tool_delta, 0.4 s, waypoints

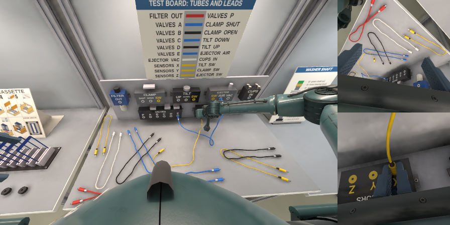R 205 521 491, -2 82 58, -100 1 -5, 11. L -448 307 134, 32 92 21, -51 -2 86, 110. Base. Head -3 45. Camera 591, 0 71 71, 100 0 0

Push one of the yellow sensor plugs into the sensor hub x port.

R500500500500499500518 L499501500500500500500 B500500500 E499500
